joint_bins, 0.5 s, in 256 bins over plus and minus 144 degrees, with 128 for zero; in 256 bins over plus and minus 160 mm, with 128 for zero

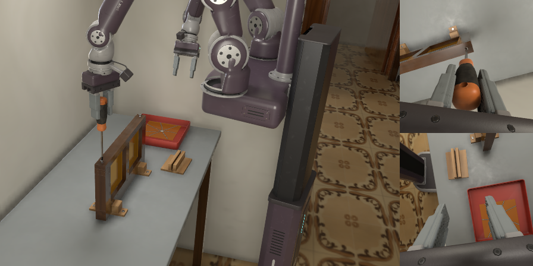R joints 27 42 15 103 30 41 25, 387 -272 313, -8 42 -91, 98 19 0, 57. L joints 23 15 31 106 1 28 -41, 371 318 372, 0 0 -100, 30 96 0, 33. Torso joints 935. Base. Camera -326 1354 928, 32 -84 -44, -92 -39 8

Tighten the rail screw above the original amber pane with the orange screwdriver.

128 128 128 128 128 128 128 154 128 128 128 128 128 128 75 0 128 128 128 128
